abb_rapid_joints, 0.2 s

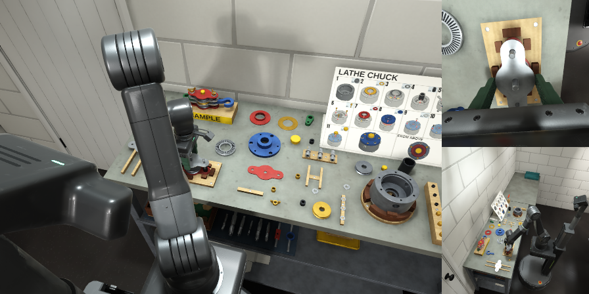R joints -30 34 107 0 40 -60, 431 137 74, 0 0 -100, -100 1 0, 65. Torso joints 502. Base. Camera -203 -214 921, 63 23 -75, 28 -96 -7
MoveAbsJ [-29.7,34.0,106.5,-0.1,39.5,-59.5], vmax, fine, tool0;
g_MoveTo 64.9;
Set_torso [502.4];
Set_base [0.0,0.0,0.0];

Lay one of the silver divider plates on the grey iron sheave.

MoveAbsJ [-29.7,36.4,107.1,-0.1,36.5,-59.5], vmax, fine, tool0;
g_MoveTo 56.0;
Set_base [-0.2,-0.1,0.0];
